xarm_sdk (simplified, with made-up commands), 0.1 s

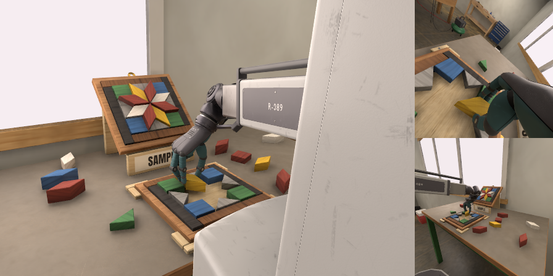R 564 50 894, -1 1 -100, -21 98 1, 34, tips 15 20 122, 24 68 123, 7 69 123, -8 29 64, -17 31 56. Base. Camera -146 326 1281, 85 -39 -34, -40 -91 5
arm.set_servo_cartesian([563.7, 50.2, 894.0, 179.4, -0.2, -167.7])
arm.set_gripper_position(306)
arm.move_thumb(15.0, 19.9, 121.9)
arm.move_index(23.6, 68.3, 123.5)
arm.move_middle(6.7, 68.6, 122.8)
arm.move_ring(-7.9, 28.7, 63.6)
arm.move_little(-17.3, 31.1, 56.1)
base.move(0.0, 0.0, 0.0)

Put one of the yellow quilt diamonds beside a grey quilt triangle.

arm.set_servo_cartesian([564.1, 50.3, 889.0, 179.4, -0.1, -167.7])
arm.set_gripper_position(168)
arm.move_thumb(16.8, 31.0, 120.0)
arm.move_index(22.7, 61.2, 122.3)
arm.move_middle(6.4, 63.3, 121.1)
arm.move_ring(-8.6, 29.2, 62.4)
arm.move_little(-16.6, 31.1, 56.8)
base.move(0.0, 0.1, 0.0)
